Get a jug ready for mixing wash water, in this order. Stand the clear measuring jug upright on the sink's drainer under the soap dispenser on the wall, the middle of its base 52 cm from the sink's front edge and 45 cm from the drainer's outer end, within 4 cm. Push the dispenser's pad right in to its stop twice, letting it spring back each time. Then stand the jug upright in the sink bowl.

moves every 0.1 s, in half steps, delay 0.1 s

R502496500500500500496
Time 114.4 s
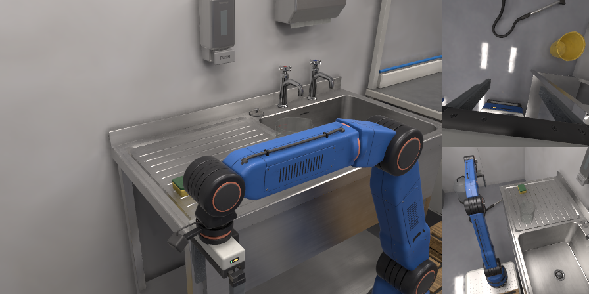C527 R495668395500600500447500585128

R507484513500510500500
R513464533500524502490
R521442556500542502500
R524430570498554502484
R525422581498560502500
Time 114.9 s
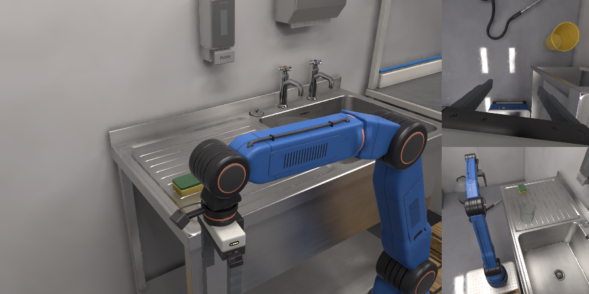C527 R498659404500600500470500595112

R528418583500560502494
R528420585502562502500
R530424587502564500494
R530428591500566500500
R530432591500568502495
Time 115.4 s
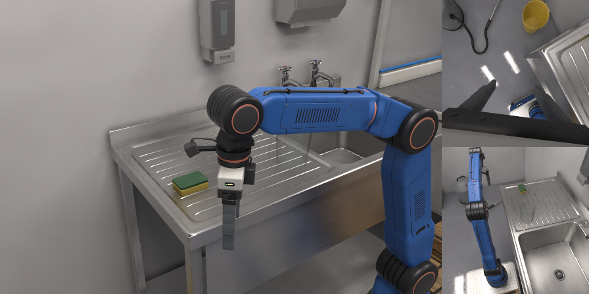C527 R505641426498600500524500597100

R532436593502568502500
R531442595502568502496
R531448595502568500500
R531454595504568500496
R531462595504568500500
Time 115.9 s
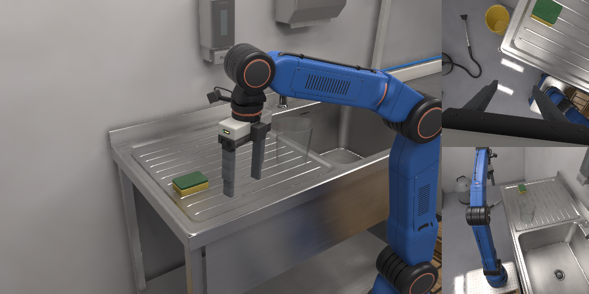C527 R512627450497600502575501566087

R533466595504568500496
R533472597502568500500
R533478597504568500497
R533484597504568500500
R535486596504568500497
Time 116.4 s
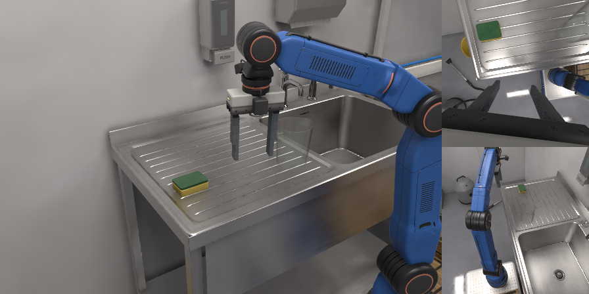C527 R519622472499600505598500518080

R535488598504570500500
R535488598504570500496
R533490597504568498500
R533490595502568498500
R533492595502566498500
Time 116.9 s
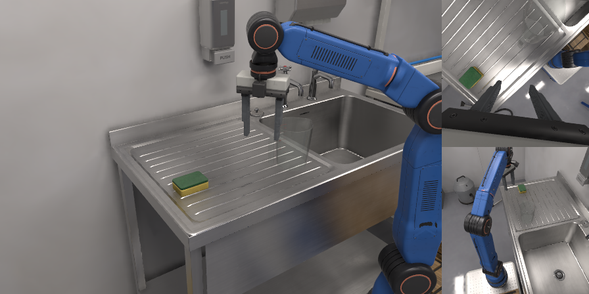C527 R527620497503600506591500459073

R533498597504564498497
R532508591504554498500
R529516579502542498500
R522520562502530500500
R515520550502520500500
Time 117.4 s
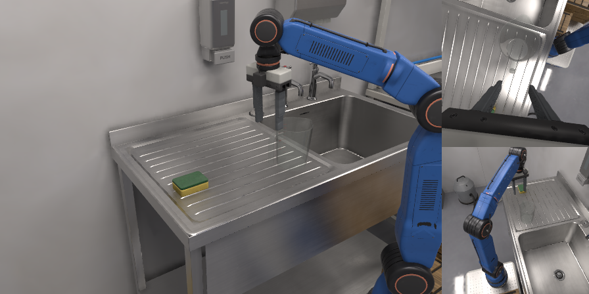C527 R534623520507600504561499421070

R513512531502510500500
R507504513
R504498502502500500500
hold
hold
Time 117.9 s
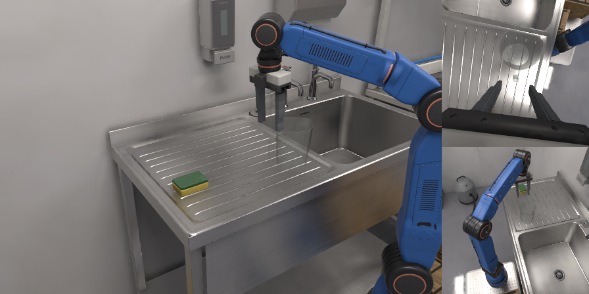C527 R536625524507600505557500418070

hold
hold
R504494498
R506492499
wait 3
R504520500
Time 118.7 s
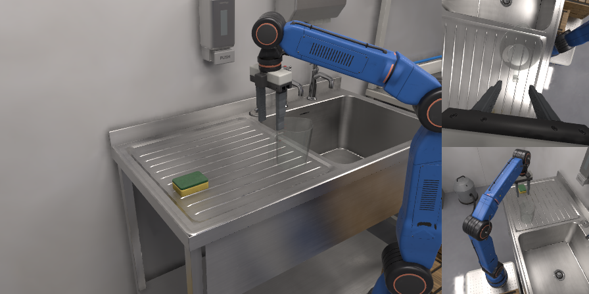C527 R536625524507600505557500418070

R506546503
R508564503
R510568505
R510562505
R508554503
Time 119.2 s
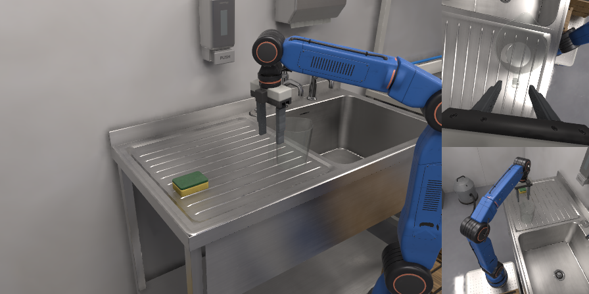C527 R537640525507600505557500418070

R506540501
R506530501
hold
R502502500
R502496500
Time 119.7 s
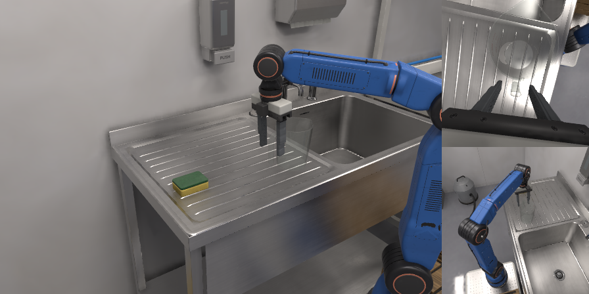C527 R538647526507600505557500418070

R502496500500500500460
R504496500500500500460
R502496498500500500460
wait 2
R504496500500500502460
R504496500500500502470
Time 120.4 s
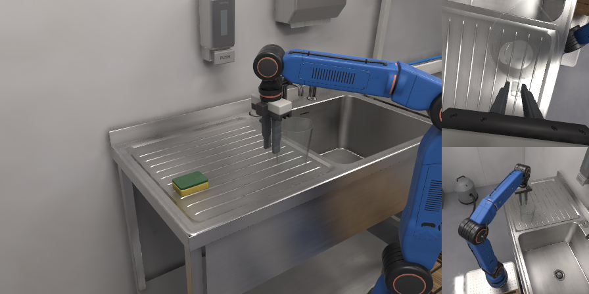C527 R538647526507600505557500418030

hold
hold
hold
hold
hold
R502490500
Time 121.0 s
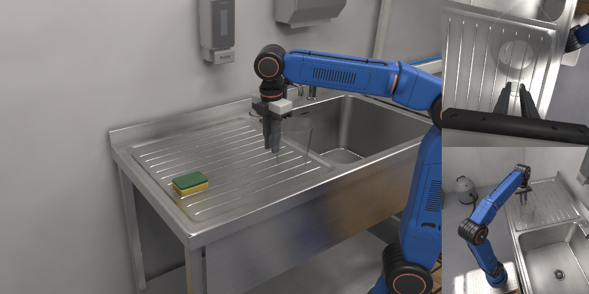C527 R538647526507600505557500418022

R502476500
R502460500
R504450498
R504448498
R502450498
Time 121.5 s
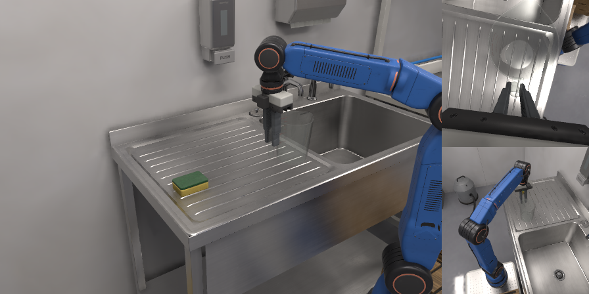C527 R538639526506600505557500418022

R502464500
R502480500
hold
hold
hold
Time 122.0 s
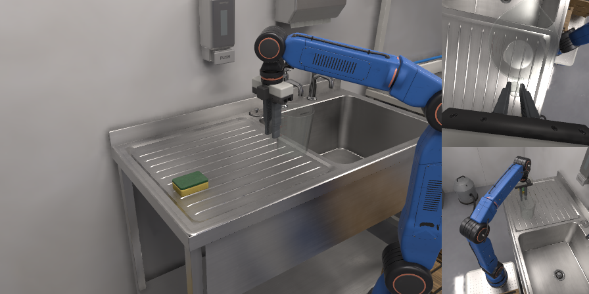C527 R538634526506600505557500418022

R499496514502490498500
R493496531502480498500
R488496547500472498500
R485494555500468500500
R483494559502464500500
R482496561502462500500
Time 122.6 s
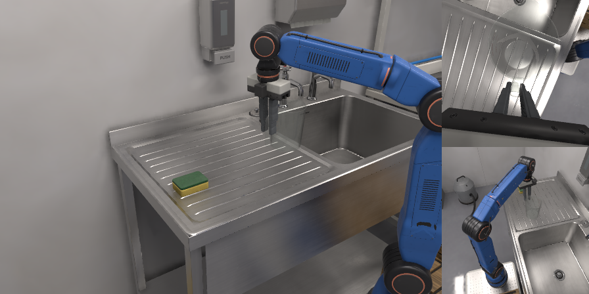C527 R535634534506600505571500429022

R482494561502462498500
R482496561502462498500
R482496561502462500500
R485494559502462500500
R483494559502464500500
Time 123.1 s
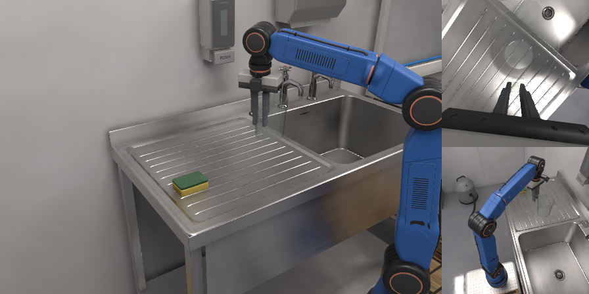C527 R529634551503600507592500460022

R480496560502464500500
R482496561502462500500
R482496561502462500500
R483494559502462500500
R483494559502464500500
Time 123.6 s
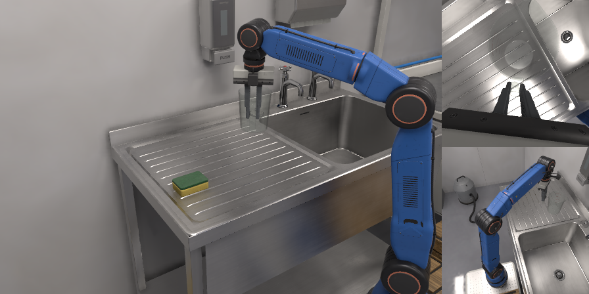C527 R524635566501600508600500492022

R483494559504462500500
R483496559504462500500
R481494558502462500500
R482496561502464500500
R482494561502464500500
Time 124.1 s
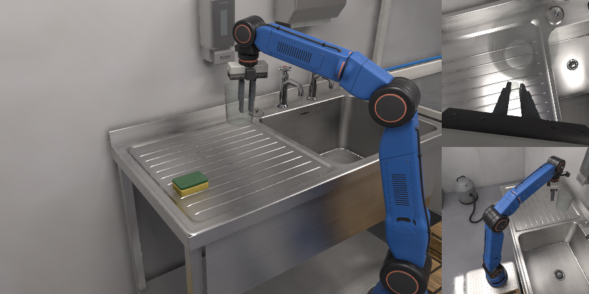C527 R519634581498600508597500525022

R483498559502464500500
R483510553502466500500
R488526545502472500500
R493540530502482500500
R497546514502490500500
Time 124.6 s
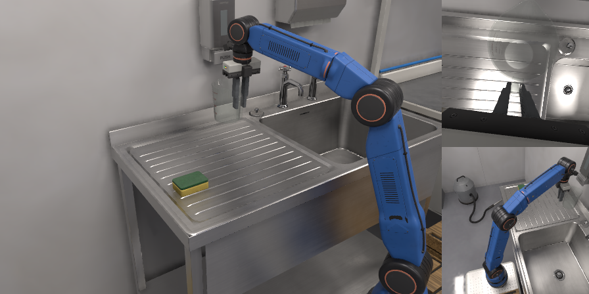C527 R515638593496600507587500550022

R500540504
R502526500
R504512500
hold
hold
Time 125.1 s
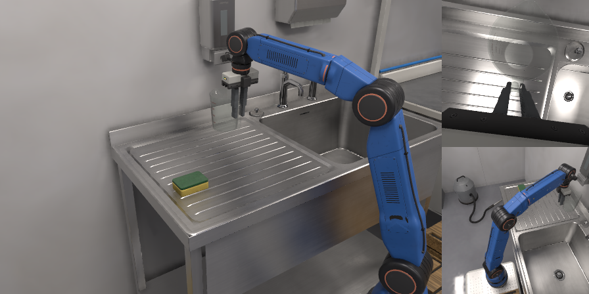C527 R514647595496600507585500553022

hold
R502496498500500502538
hold
hold
hold
hold
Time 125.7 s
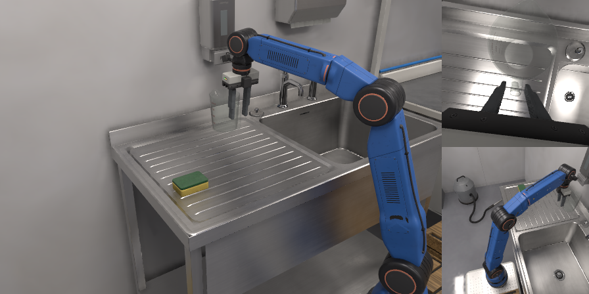C527 R514647595495600507585500553060

hold
R504482498502500500500
R505456494504500502500
R507426491508500505500
R509404489509500507500
R507398495515500509488
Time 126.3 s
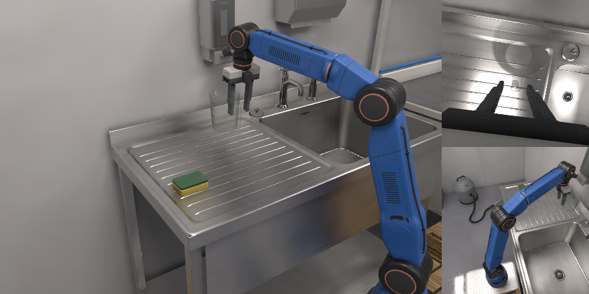C527 R514640594494599510585500553060

R501402506523500514500
R495414516528500519473
R490426521530500521500
R486436525530500521467
R488438525532500521500
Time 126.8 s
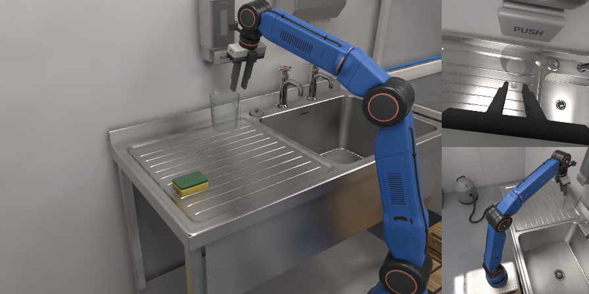C527 R513617597480593530585500553020

R488438525532500519489
R488436523530498519500
R485442527528498519495
R485446529525500516500
R483454531521500514500
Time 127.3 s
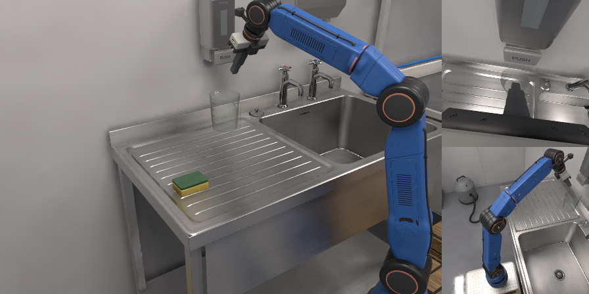C527 R509603603466578552584500554000

R481462530517500510500
R488470523511500507500
R495482512506500505500
hold
hold
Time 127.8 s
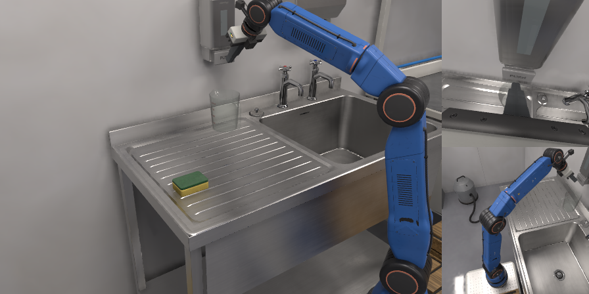C527 R505597609462571559584500554000

hold
R499500512
R494502526
R487502533
R487498531
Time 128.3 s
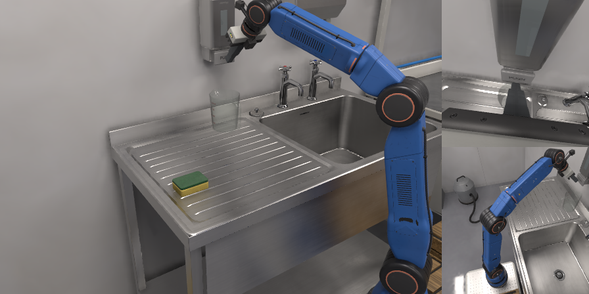C527 R505597611462571559584500554000

R487496527
R490496523
R495496516
R497496510
hold
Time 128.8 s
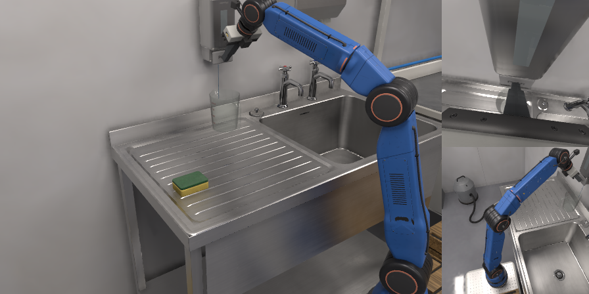C527 R502598616462571559584500554000

hold
hold
R506496497
R516496483
R521496472
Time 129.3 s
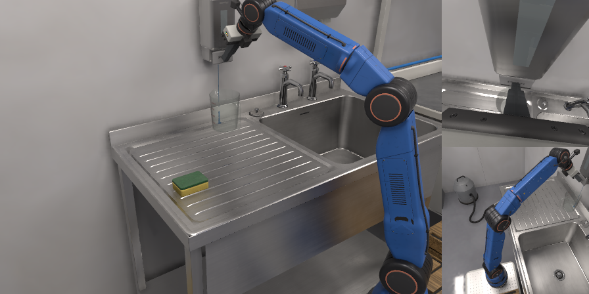C527 R502597615462571559584500554000

R521496472
R516496479
hold
R502494504
R495494514
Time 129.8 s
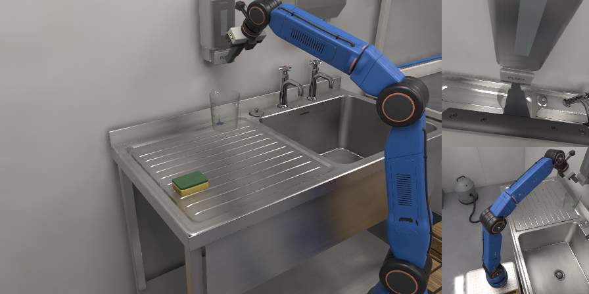C527 R505598611462571559584500554000

R490496521
R488496523
R486496523
R488496521
R493496513
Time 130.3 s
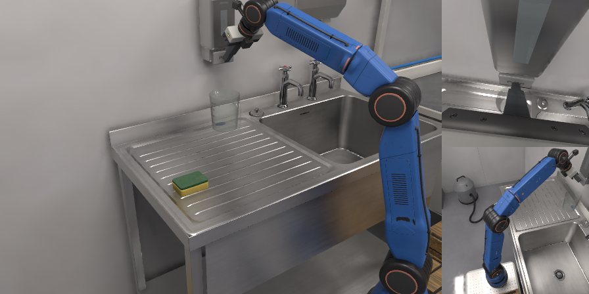C527 R502598615462571559584500554000

R495496510
R495496508
hold
hold
hold
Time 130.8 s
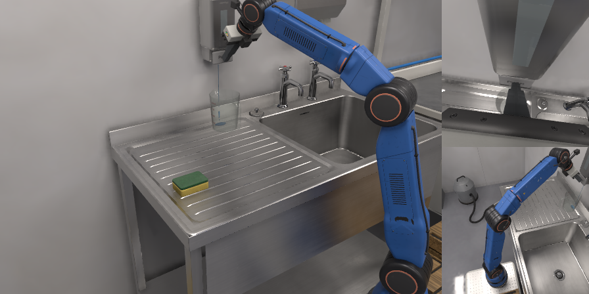C527 R502598616462572559584500554000

R511496485500500500510
R528500458496500498525
R544516432489500493500
R552532420481500488540
R547548426473500483519
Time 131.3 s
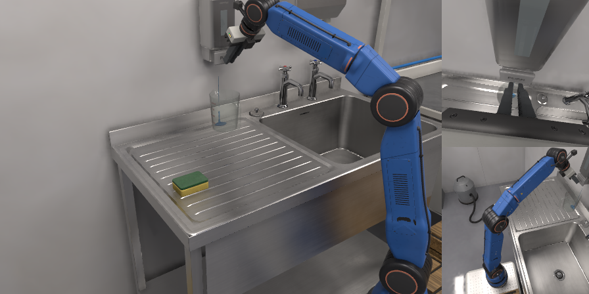C527 R507600607465576555584500554039

R538560437468498481522
R529568448466498479500
R528566454468500479507
R521564466472500481500
R514562479475500484500
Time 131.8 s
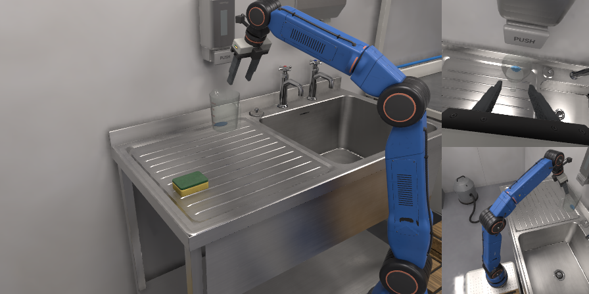C527 R515616593478592534584500554069

R505554492481500488500
R502542498485500491500
R502524500
hold
hold
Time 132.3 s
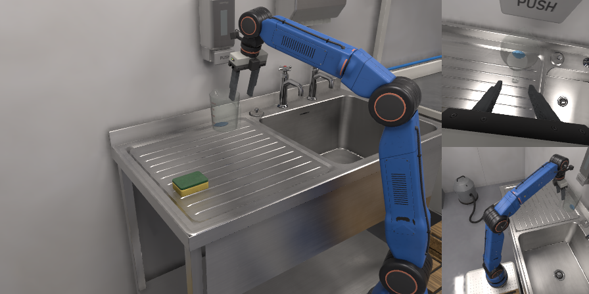C527 R516627592486597522584500554069

hold
hold
R500518504
R495540510
R493558513
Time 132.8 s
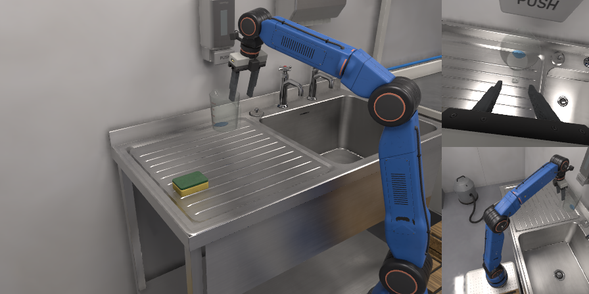C527 R516630593486597522584500554069

R493560513
R495556514
R495546512
R497534510
R497524506
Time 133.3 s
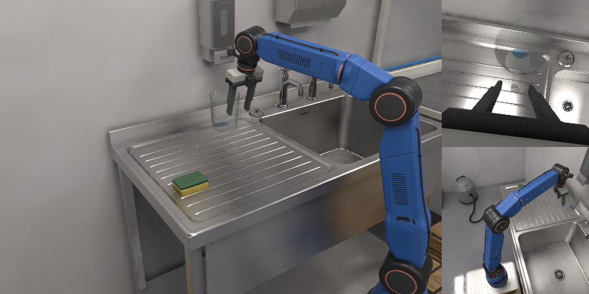C527 R513644596486597522584500554069

R502512502
R502502500
hold
R502496500500500500460
R502496500500500500460
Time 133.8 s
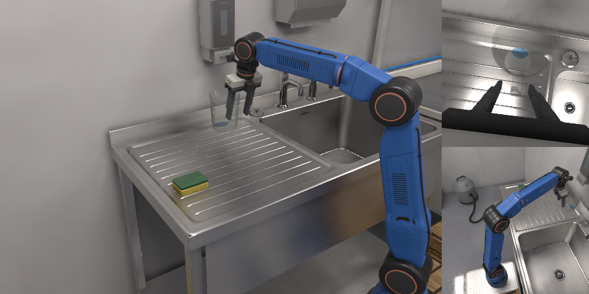C527 R513647596486597522584500554069

R502496500500500500460
hold
R504494498500500500461
hold
hold
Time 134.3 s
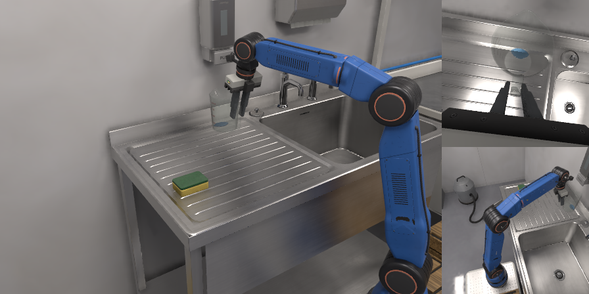C527 R513647596486597522584500554029

R502496500
hold
hold
R502494500
R502484500
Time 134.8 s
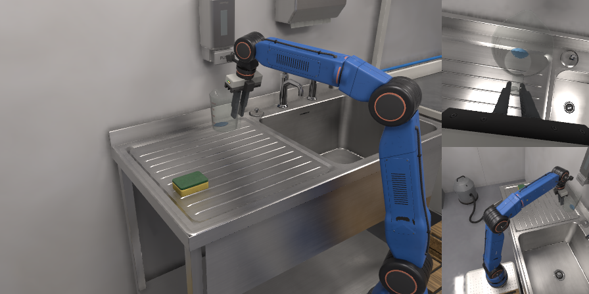C527 R513647596486597522584500554022

R502468500
R504454498
R504446498
R502448500
R502454500
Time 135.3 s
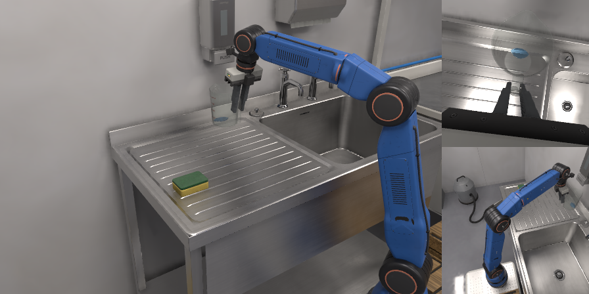C527 R513639596486597522584500554022

R502472500
hold
hold
hold
R502494498502500502500
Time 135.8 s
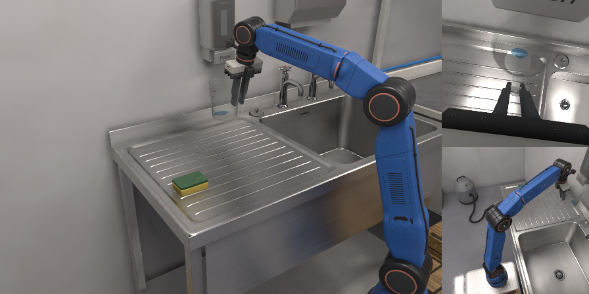C527 R513635597486597521584500554022

hold
hold
R532494501500504500500
R566494500500508500500
R599490499502514502500
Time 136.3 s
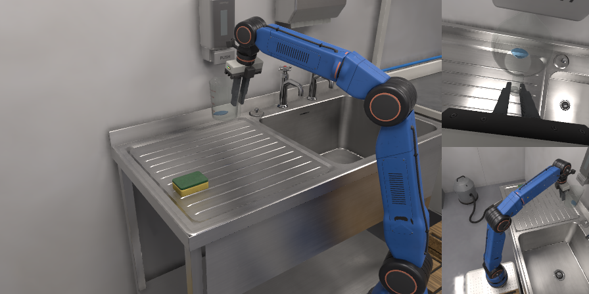C527 R516635597487597522585500553022

R611490496502516502500
R619490499502516500500
R621492499500516500500
R623492499500518498500
R623492497500518498500
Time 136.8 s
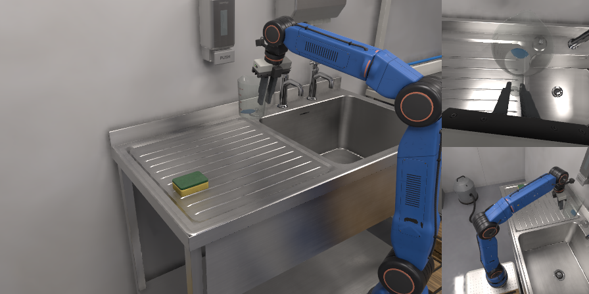C527 R544634596488597523591501541022

R623492497502516498500
R623492497502516500500
R623492499500518500500
R623494499500518498500
R620506501500516498500
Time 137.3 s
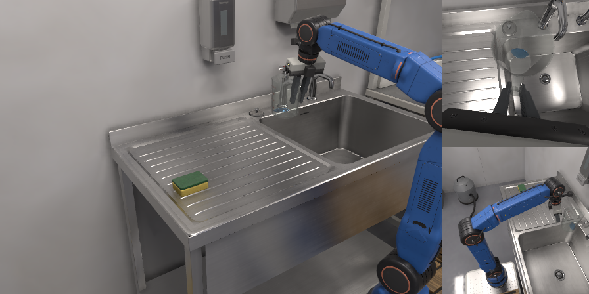C527 R574633596492597524596502527022

R615522499502516498500
R599550499502514498500
R580574499502512498500
R552596501
R530606501500504498500
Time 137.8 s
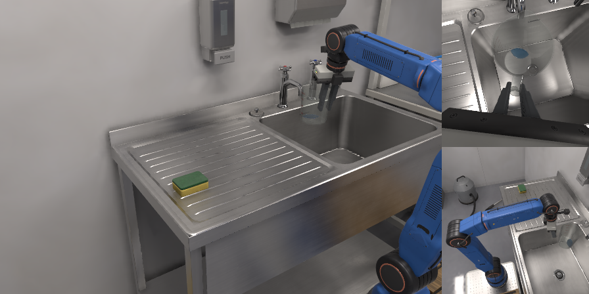C527 R598645596495597525599501515022

R512614501
R504614500
R502612498502500500500
R502612498
R502612498
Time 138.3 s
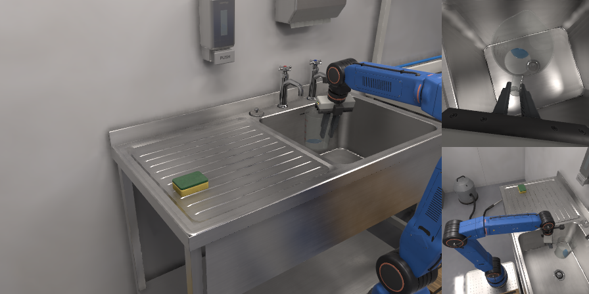C527 R600675596496597525599500514022

R502612500
R502606500
R502598500
R502586498
R502572498
